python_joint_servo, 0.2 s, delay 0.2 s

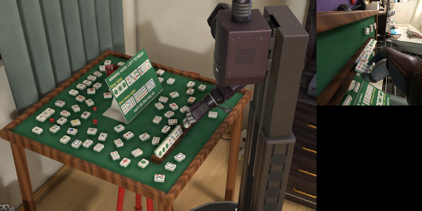R joints -59 14 -5 119 -27 -3 -29, 185 -179 75, 60 -42 -68, 57 82 0, 13, tips 14 21 104, 13 56 105, 5 38 53, -8 36 47, -18 35 42. Torso joints 771. Base. Camera 475 1558 1367, -8 -82 -57, -100 10 0
arm.servo_j([-1.032, 0.246, -0.086, 2.085, -0.479, -0.053, -0.504])
arm.gripper.move(0.013)
arm.move_thumb(0.014, 0.021, 0.104)
arm.move_index(0.013, 0.056, 0.105)
arm.move_middle(0.005, 0.038, 0.053)
arm.move_ring(-0.008, 0.036, 0.047)
arm.move_little(-0.018, 0.035, 0.042)
torso.move(0.771)
base.move(0.000, 0.000, 0.000)

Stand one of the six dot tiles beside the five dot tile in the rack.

arm.servo_j([-0.970, 0.238, -0.093, 2.008, -0.479, -0.034, -0.503])
arm.gripper.move(0.000)
arm.move_thumb(0.016, 0.039, 0.099)
arm.move_index(0.016, 0.039, 0.099)
arm.move_middle(0.005, 0.037, 0.054)
arm.move_little(-0.018, 0.035, 0.043)
